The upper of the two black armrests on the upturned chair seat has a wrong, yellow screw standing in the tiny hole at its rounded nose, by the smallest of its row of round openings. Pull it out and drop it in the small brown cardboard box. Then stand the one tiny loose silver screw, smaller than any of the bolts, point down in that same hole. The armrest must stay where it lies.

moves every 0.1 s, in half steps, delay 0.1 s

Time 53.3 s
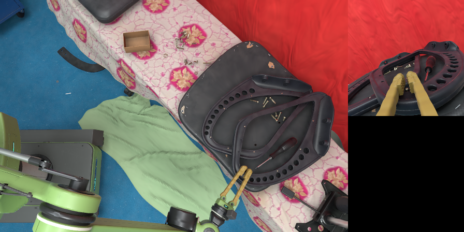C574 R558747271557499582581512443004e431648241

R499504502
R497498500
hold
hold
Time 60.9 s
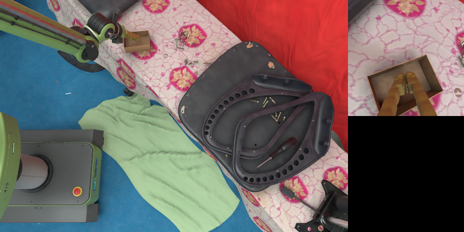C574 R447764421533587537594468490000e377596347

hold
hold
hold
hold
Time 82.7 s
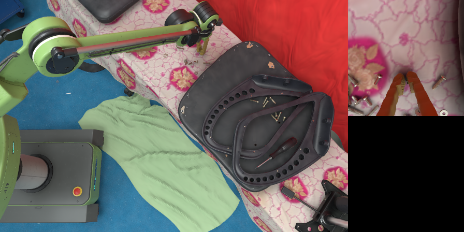C574 R521773407501600502568501427004e414641339

R498498499500500500505
hold
hold
hold
R499498502500496500500
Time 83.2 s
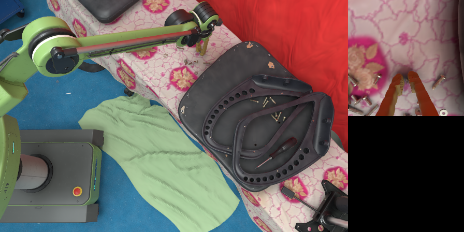C574 R521773407501600502568501427008e414641339

R500498503500492497500
hold
R498498499500498500500
hold
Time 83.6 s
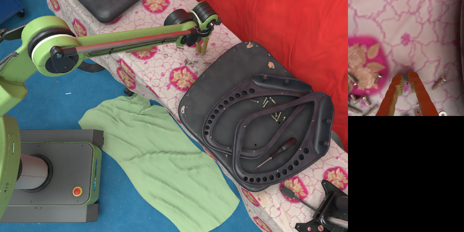C574 R521773407501600501571500430008e414641339

hold
R499502502
R499506502
hold
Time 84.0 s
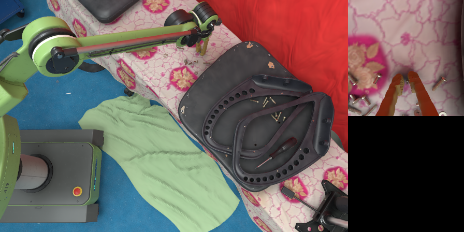C574 R521773407501600501571500430008e414641340

hold
R500502500500500500497
hold
hold
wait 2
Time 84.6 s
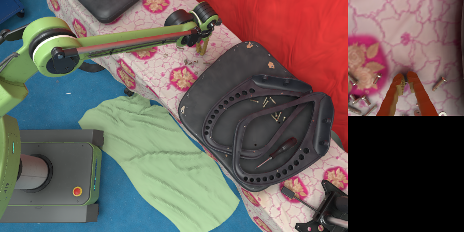C574 R521773407501600501571500430002e414642340

hold
hold
hold
R499502502500500500503
R499500502
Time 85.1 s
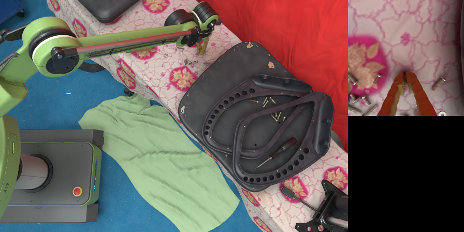C574 R521773407501600501571500430000e414641339

hold
R498496499
hold
hold
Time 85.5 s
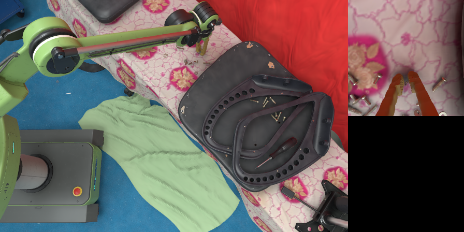C574 R521773407501600501571500430008e414641339

hold
hold
R496498502
R495498504
R494498505
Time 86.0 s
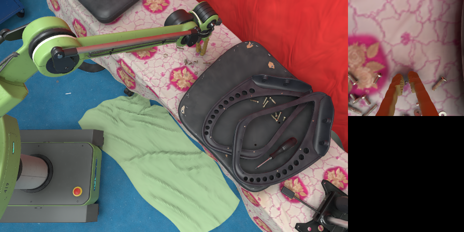C574 R520773407501600501571500430008e414641340

R494498505
R493498502
R494498501
hold
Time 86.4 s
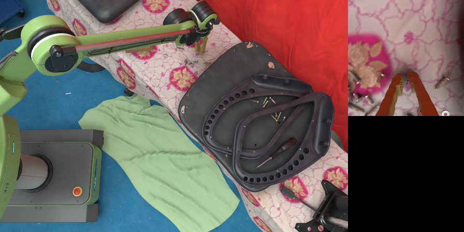C574 R519773408501600501571500430008e413640340

hold
hold
hold
R496498502500484500500
